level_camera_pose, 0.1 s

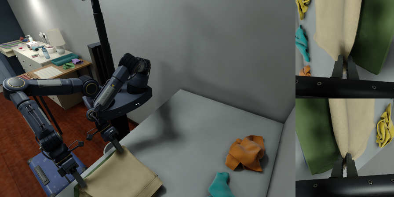R -331 671 344, 53 71 -47, 54 -71 -45, 7. L -191 671 509, 53 71 -46, -54 70 45, 7. Base. Camera 1600, -4 58 81, 100 8 0
R417668336553571453554429455007 L452668377553571454446570545007 B500500500

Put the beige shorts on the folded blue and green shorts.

R413672339553573456556431453005 L448671381552573456444569547005
